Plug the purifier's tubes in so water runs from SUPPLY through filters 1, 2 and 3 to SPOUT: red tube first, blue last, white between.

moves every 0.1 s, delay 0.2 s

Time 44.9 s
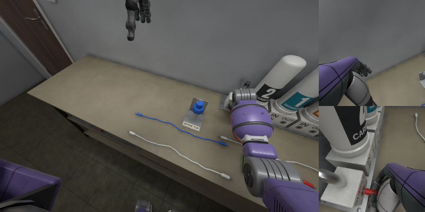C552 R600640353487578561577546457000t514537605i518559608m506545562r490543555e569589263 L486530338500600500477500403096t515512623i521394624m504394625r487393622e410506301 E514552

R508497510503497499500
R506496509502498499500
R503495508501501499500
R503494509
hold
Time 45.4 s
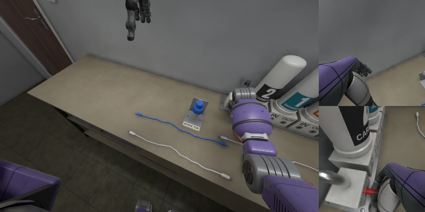C552 R601640355487578561577547456000t513538605i518560608m506545562r490543555e569588264 L486530338500600500477500403096t515512623i521394624m504394625r487393622e410506301 E514552

hold
Lm500501500
Li498500500m500515500r500508501
Li496500500m500547485r500538496
Li495500500m501555465r502563471
Lm502541453r502553450
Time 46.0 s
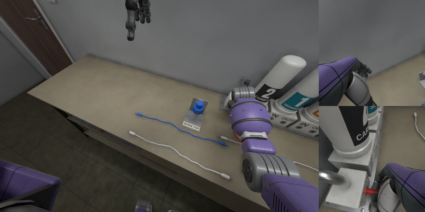C552 R601640355488578561576546455000t513539605i518560608m506545562r490543555e569588264 L486530338500600500477500403086t515512623i518395624m504428618r487419621e410506301 E514552

Li498500500m502517465r503527454
Lm501505483r501505473
Lr500500491
Lr500499496
R503495507 L503506500500499499500t500495501i500505501m500500499
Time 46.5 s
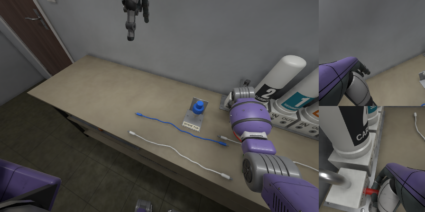C552 R601640355488578561576546455000t513539605i518560608m506545562r490543555e569588264 L486530338500600500477500403072t515512623i515395624m506456575r490460568e410506301 E514552

R502496505 L507515496500498498500t500489501i500511501
R501497503 L511526492500497496500t500488501i500512501
R499497501 L514535488499496494500t500489499i500513495
R499498501t508522483i507471478m500499501r500500501 L516540485499495494500t500490494i500513487
R499498501t505511492i504483489m500499505r500498505 L518545483500494493500t500488486i500513483
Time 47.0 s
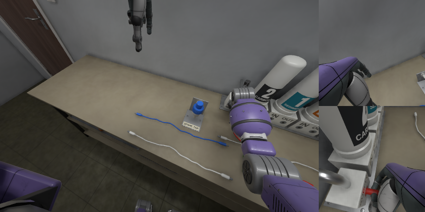C552 R600640354488578562577547456000t514538605i518560609m506545562r490543555e568589263 L491540335505600500481501402051t515499624i516409624m506456574r490460567e410510302 E514552

R500494499t504499499i501497497m500500508r500500507e507500497 L519547482500494493500t501489484i501510488e508517509
R501487494t502488502i499508499m500499510r500498508e511502492 L519547482499495493500t501490488i501510495e511518511
R498481487500499500500t502486503i499510499r500498506e509508485 L520547481499495493500t501488494i501509499e515521512
R489480478501497500500r500498504 L519547481500494493500t501490498i501505500e518525513
R480482473503492498500t500497499i500503500 L519548482500494493500t500497499i501503499r500500499e520529513
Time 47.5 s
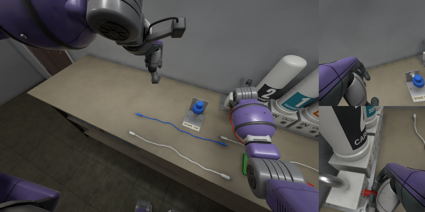C552 R599634350488578562577547457014t517526608i517568608m506543573r490540565e571590259 L502567324519598500492502400021t517479607i517430608m506456574r490460567e415520308 E514552

R472480472505486496500i500499500 L520546482500494493500t500490497i502511495m500500498r500500497e523531512
R465481470505483496500 L520547482500494493500t500501500i500501500m501500500r500500499e523535511
R460480472507482496500 L519545482500494492500t500499500m500500501r500500501e524538506
R457483475507481496500 L519547482500494493500t500502501m500500501e524540504
R455484477507481496500 L519547482500495493500e525540500
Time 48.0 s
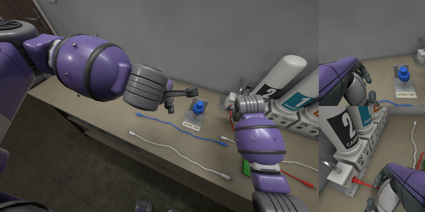C552 R584624337477573565587544480015t517526606i517568608m506543574r490540566e572600238 L512590316530595503503502400014t517474606i518434607m507456574r490460565e427537313 E514552

R457485480506482495500 L518544484500495493500e523538497
R459487483507482495500 L517541485500494493500e520536494
R465490486507482496500 L514534487500495494500e517532492
R472493490505484497500 L511527489500496494500e512525492
R481496494503489498500 L507518493500497496500
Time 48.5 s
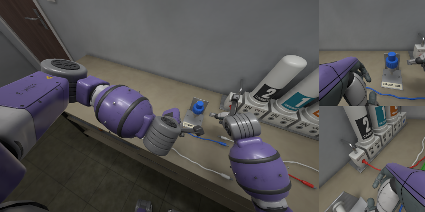C552 R560617326461567563591536519015t517526606i517568608m506543574r490540566e573603223 L523614307542590506513501401015t517474606i517432608m506456574r490460566e439557312 E514552

R492497498502495499500 L503507497500498498500
hold
hold
hold
hold
B500499498
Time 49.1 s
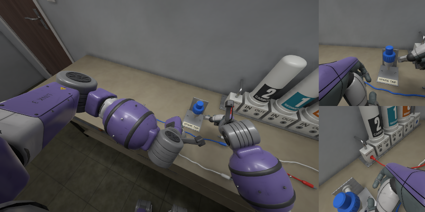C552 R556616325457566561590534526015t517526606i517568608m506543574r490540566e574602221 L524617305545589507516500401015t517474606i517432608m506456574r490460566e441562310 E514552

B502496491
B504492480
B506488469
B508484459
B509480449
B510476442
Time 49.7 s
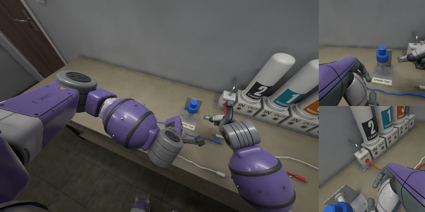C552 R556616325457567561590534526015t517526606i517568608m506543574r490540566e575602220 L524617305545589507516500401015t517474606i517432608m506456574r490460566e444562311 E514552

B511474436
B512471428
B513469423
B514468421
B514467418
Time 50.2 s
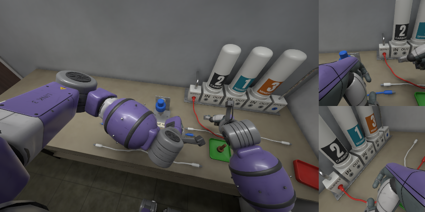C552 R556616325457566561590534526015t517526606i517568608m506543574r490540566e574602221 L524617305545589507516500401015t517474606i517432608m506456574r490460566e441562310 E514552

B513468420
B513468421
B513469423
B512470427
B511473433
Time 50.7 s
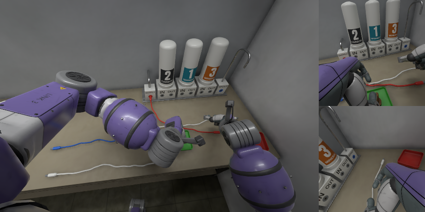C552 R556616325457566561590534526015t517526606i517568608m506543574r490540566e574602221 L524617306545589507516500401015t517474606i517432608m506456574r490460566e441562310 E514552

B511475438
B509479447
B508482455
L499500500 B507486464
B505490475
